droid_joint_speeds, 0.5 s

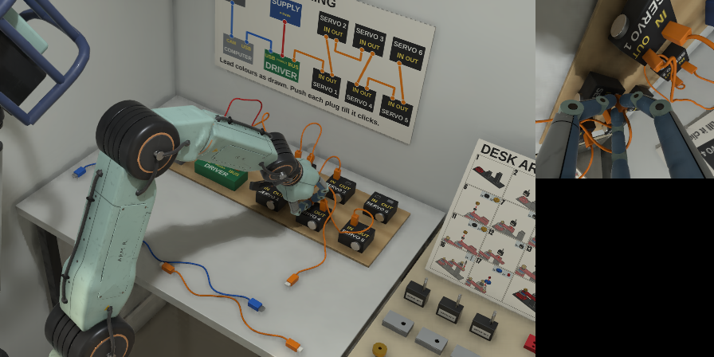R joints 13 3 111 29 17 -41, 564 -101 70, 62 -4 -78, 78 9 62, 16, tips 0 -22 145, 11 -6 143, -12 -7 143. Torso joints 56. Base. Camera -564 -673 1152, 66 40 -64, 56 -83 5

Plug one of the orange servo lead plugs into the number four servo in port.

[0.00, 0.01, 0.00, 0.02, -0.01, -0.02, 0.81, 0.000, 0.003, 0.001, 0.018, 0.007, 0.016, -0.019, 0.007, 0.015, 0.000, 0.000, 0.000, 0.000]
